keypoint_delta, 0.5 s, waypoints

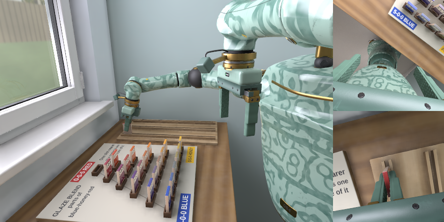R -207 415 1048, -26 96 5, 19 0 98, 7. L 149 191 503, 0 100 0, -20 0 98, 110. Base. Camera 466, -1 31 95, 100 4 0

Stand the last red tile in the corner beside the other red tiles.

R500471499500500509500500495 L500500500 B500500500
